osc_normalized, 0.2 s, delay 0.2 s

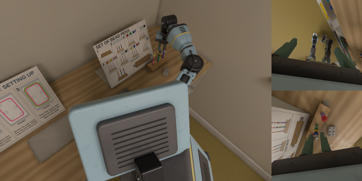R 22 -816 940, 1 0 -100, -100 9 -1, 20. L 339 135 1044, 0 0 -100, 0 -100 0, 110. Base. Camera 217 66 1741, -4 -55 -83, -100 -5 8

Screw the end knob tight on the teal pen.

[0.000, 0.000, 0.000, 0.006, 0.002, -0.083, 0.85, 0.000, 0.000, 0.000, 0.000, 0.000, 0.000, -1.00, 0.000, 0.000, 0.000]
